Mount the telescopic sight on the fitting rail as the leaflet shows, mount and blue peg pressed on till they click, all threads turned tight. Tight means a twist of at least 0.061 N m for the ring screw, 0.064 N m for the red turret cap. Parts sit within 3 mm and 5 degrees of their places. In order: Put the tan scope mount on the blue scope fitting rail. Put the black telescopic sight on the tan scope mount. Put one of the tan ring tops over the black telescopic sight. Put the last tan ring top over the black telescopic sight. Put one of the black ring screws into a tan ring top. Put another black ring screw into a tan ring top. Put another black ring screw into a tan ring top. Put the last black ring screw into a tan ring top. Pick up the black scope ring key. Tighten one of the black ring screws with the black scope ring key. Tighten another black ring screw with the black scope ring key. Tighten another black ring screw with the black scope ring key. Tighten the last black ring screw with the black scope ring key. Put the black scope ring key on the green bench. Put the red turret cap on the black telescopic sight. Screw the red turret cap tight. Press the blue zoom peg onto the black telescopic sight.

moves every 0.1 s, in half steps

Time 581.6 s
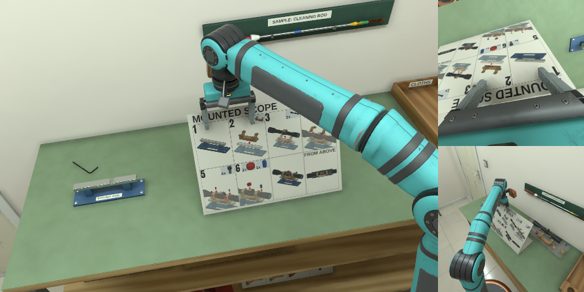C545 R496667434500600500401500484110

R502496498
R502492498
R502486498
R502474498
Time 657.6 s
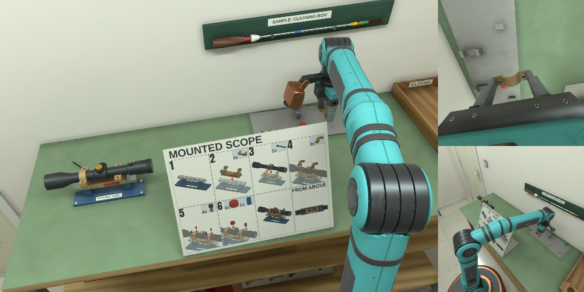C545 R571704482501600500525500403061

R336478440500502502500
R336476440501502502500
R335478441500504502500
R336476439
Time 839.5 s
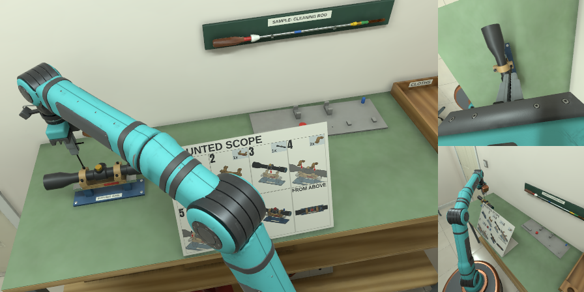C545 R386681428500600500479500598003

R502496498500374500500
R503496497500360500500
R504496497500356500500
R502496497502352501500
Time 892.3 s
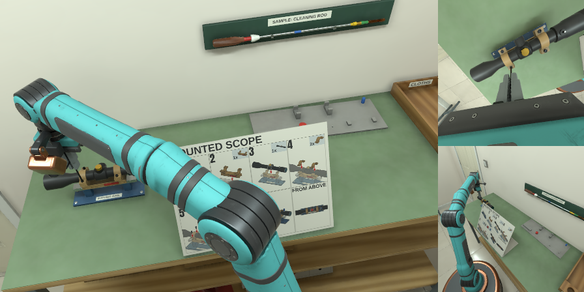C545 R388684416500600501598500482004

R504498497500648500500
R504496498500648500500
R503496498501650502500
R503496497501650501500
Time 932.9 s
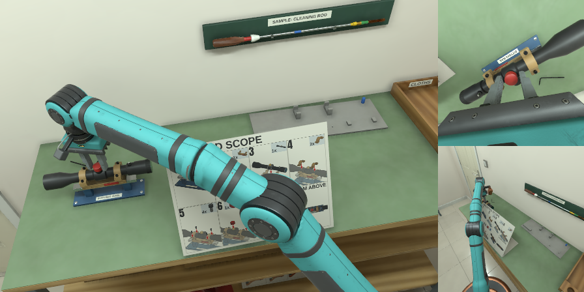C545 R399695424500600500401500515035

R502496498500350500500
R502496498500348500500
R503496499500348500500
R503496499500348500500
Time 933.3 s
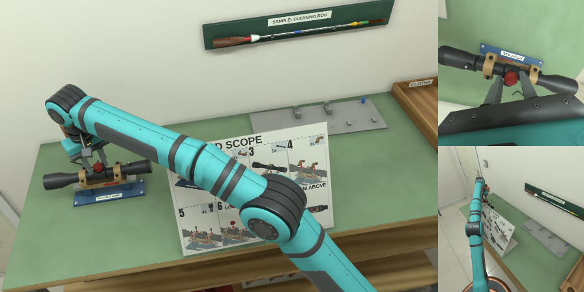C545 R399695424500600500429500430035

R503496497499350501500
R502498499498350501500
R504498499500350500500
R502496500500350500500
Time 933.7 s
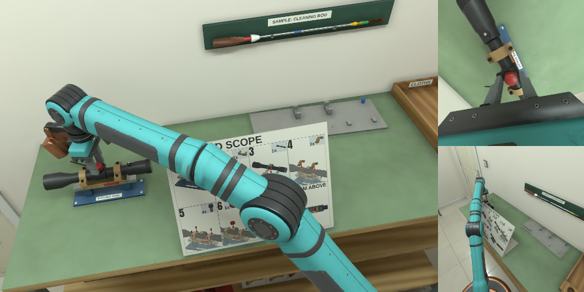C545 R399695424500600500503500400035

R502496498500348500500
R502496499500348500500
R503496499500348500500
R502496497500350500500
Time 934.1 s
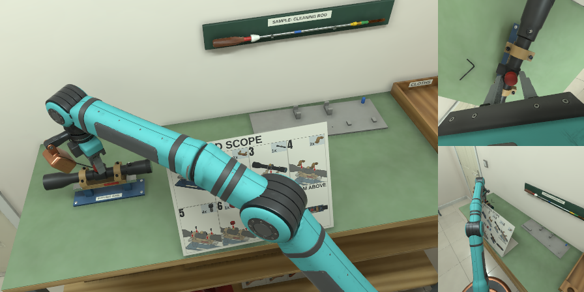C545 R399695424500600500568500427035

R503496497500352500500
R503498498500364500500
R502496499500382500500
R502496500500418500500
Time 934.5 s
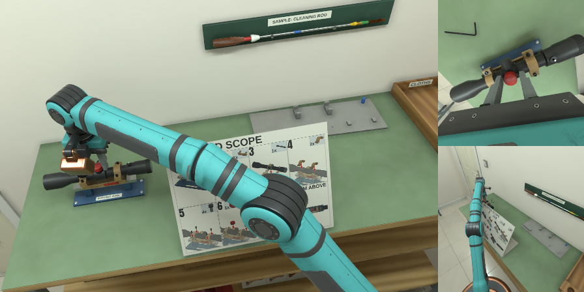C545 R400695424500600500600500505035

R502496498500454500493
hold
R503496497500496500493
R502496499500500500500
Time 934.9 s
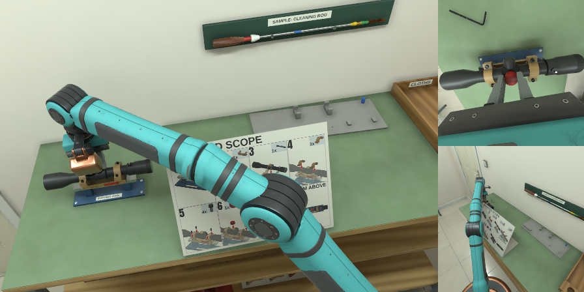C545 R400695424500600500597500524025

R502496499500500500493
hold
hold
R502496499500500500504
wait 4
R502496499500532500500
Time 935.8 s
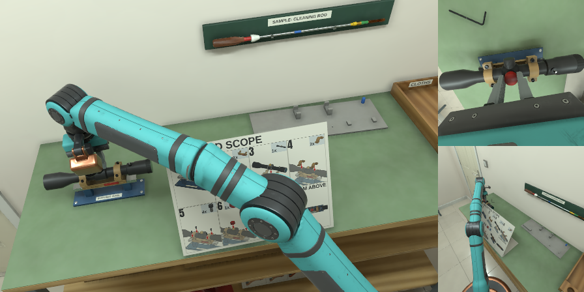C545 R400695424500600500597500524025

R502496499500568500500
R502496498500604500500
R502496498500628500500
R502496498502642500500
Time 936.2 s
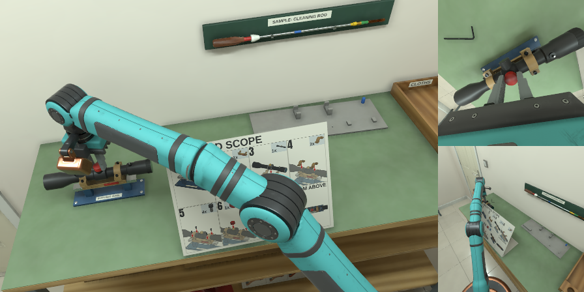C545 R400695424500600500598499479025

R502496498502648500500
R501496497503650501500
R500496497501650502500
R501496499501650501500
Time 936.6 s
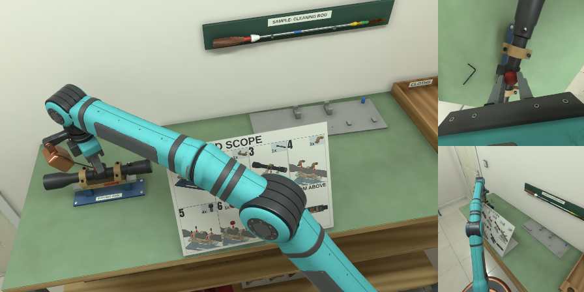C545 R399695424501600500552500415025

R503496499500650500500
R503496499500652500500
R502496498500652500500
R502496498502652500500
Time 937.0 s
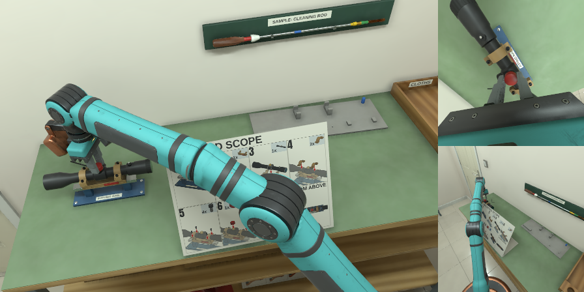C545 R399695424500600499472499404025

R501496498502650499500
R504496498502650499500
R503496497502650499500
R503496500501652498500
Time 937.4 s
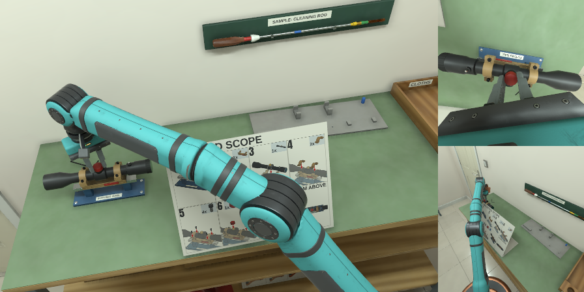C545 R399695424500600499411499455025

R503496499501652498500
R502496499500652500500
R504496498500650500500
R504496497502650500500
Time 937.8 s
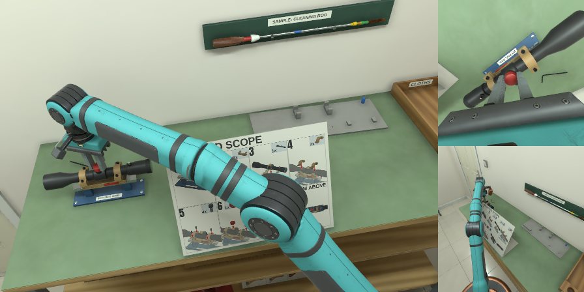C545 R399695424499600500406500535025

R504496499499650498500
R502496499500650500500
R501496499500648500500
R503496499500638500500
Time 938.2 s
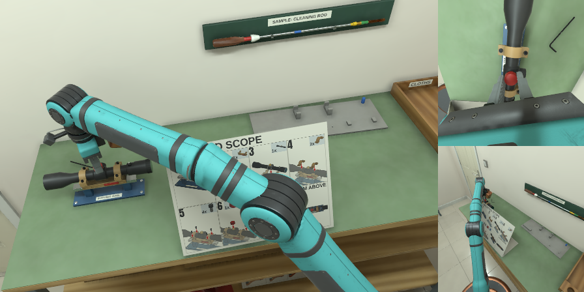C545 R399695424500600500462500592025

R503496499500620500500
R502496498500582500500
R502496498500546500510
R502496498500518500500
